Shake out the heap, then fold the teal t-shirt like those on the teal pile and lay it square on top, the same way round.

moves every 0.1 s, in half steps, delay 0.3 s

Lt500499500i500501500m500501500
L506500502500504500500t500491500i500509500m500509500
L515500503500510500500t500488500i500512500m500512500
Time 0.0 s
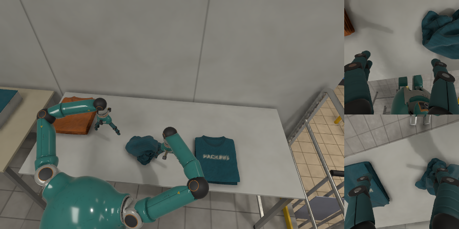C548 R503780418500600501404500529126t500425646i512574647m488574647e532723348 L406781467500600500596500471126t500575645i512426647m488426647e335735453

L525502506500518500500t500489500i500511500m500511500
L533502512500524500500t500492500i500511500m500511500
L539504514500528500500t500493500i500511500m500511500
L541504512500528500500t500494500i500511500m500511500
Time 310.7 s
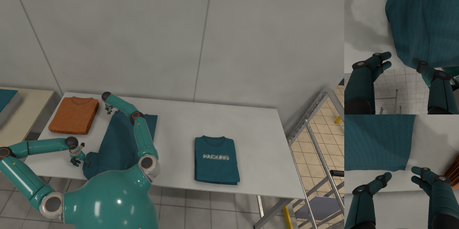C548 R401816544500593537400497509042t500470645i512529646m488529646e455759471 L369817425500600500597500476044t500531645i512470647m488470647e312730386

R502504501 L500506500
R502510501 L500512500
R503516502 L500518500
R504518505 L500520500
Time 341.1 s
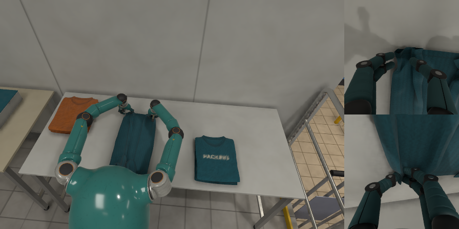C548 R475825536490593536401487504001t500490646i512509647m488506647e514767449 L422821542498595532600505492040t500530646i512471647m488474646e381753464

hold
hold
hold
hold
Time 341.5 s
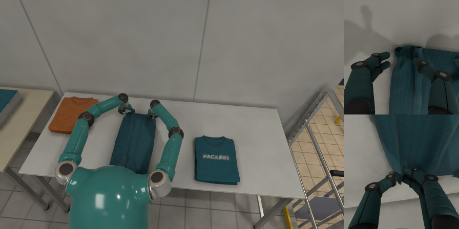C548 R475825536490593536401487504001t500490646i512509647m488506647e514767449 L422820542496595531600506493049t500534646i512467647m488467647e381753464

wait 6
L498508506496500499500t500497500i500502500m500502500
L494514508490502500500t500487497i500510498m500509498
L497516508488502499500t500496499i500503499m500503499
L495514506490500497500t500486497i500511498m500511498
L498510503t500504501i500498501m500499501
Lm500498501
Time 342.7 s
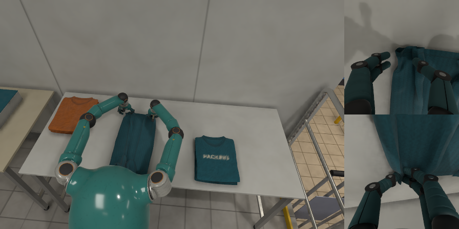C548 R475825536490593536401487504001t500490646i512509647m488506647e514767449 L421822543497596527599506492038t500527645i512472646m488472646e386758464

L500502500
Lt500504501
hold
hold
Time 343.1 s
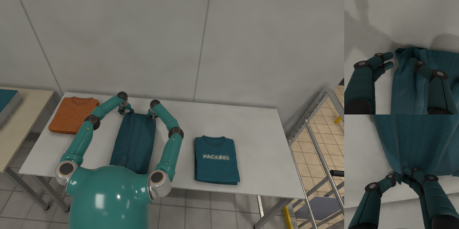C548 R475825536490593536401487504001t500490646i512509647m488506647e514767449 L421824543498597523600504492036t500526645i512473646m488474646e389760463

hold
L502502501
L502506501
L500510500499502502500
L500512500
L500512500
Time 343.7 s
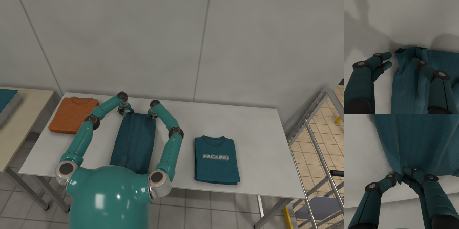C548 R475825536490593536401487504001t500490646i512509647m488506647e514767449 L421824543498597523600504492042t500530646i512471647m488471646e389760463

L500512500
L500514500
R499500502 L499500502
hold
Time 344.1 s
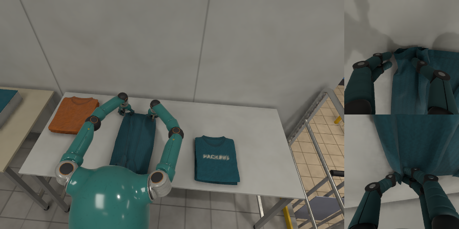C548 R475825536490593536401487504001t500490646i512509647m488506647e514767449 L421826543498597523599505491041t500530645i512471647m488471646e389761463

R502502501
Lt500501500
hold
L500502500
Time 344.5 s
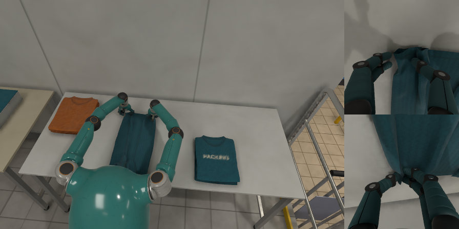C548 R475825536490593535401487504001t500490646i512509647m488506647e514767449 L421826543498597523599504491041t500530645i512471647m488471646e390761463

Lt500496500i500505500m500504500
hold
Lt500496500i500505500m500504500
Lt500496500i500505500m500504500
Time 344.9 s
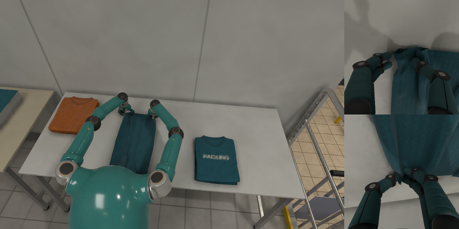C548 R475825536490593536401487504001t500490646i512509647m488506647e514767449 L421826543498597523599505491040t500529645i512472647m488472646e390761463

L500502500t500496500i500505500m500504500
L500504500t500496500i500505500m500504500
Lt500496500i500505500m500504500
L500506500t500496500i500505500m500504500
